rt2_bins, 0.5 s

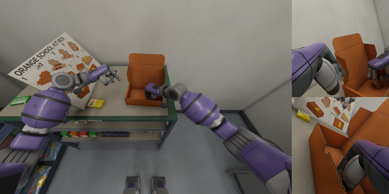R 504 -7 903, 21 25 -95, 61 73 32, 0, tips 21 45 80, 17 47 123, 6 43 75, -10 40 66. L 512 147 1036, 23 -65 -73, -67 44 -60, 0, tips 21 -44 80, 17 -48 124, 6 -44 75, -10 -40 66. Base. Head 0 52. Camera 122 1 1384, 62 0 -79, 0 -100 0

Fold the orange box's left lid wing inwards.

0 126 128 140 128 128 128 255 128 128 128 129 124 127 128 128 128 128 128 128 121 141 151 142 134 156 255 128 128 128 128 128 128 128 128 128 128 128 128 128 128 128 128 128
